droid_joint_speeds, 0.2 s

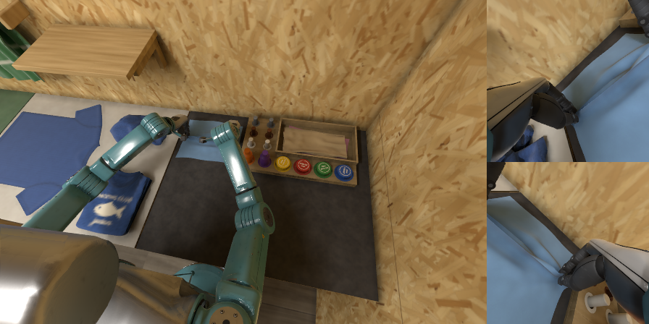R joints 63 4 -35 70 11 -79 32, 686 -98 25, 2 0 -100, 100 -1 2, 0, tips 14 36 125, 21 49 125, 4 47 125. L joints 70 14 -52 72 25 -75 42, 685 109 24, 2 0 -100, -100 0 -2, 0, tips 16 -35 125, 21 -50 125, 5 -48 126. Torso joints 215. Base. Camera 196 -282 781, 46 14 -88, 19 -98 -6

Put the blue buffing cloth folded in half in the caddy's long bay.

[0.00, 0.04, -0.05, 0.11, 0.00, -0.03, 0.06, 1.00, 0.000, 0.000, 0.000, 0.000, 0.000, 0.000, 0.000, 0.000, 0.000, 0.01, 0.01, 0.00, 0.08, -0.04, -0.04, 0.03, 1.00, 0.000, 0.000, 0.000, 0.000, 0.000, 0.000, 0.000, 0.000, 0.000, 0.000, 0.000, 0.000, 0.00]
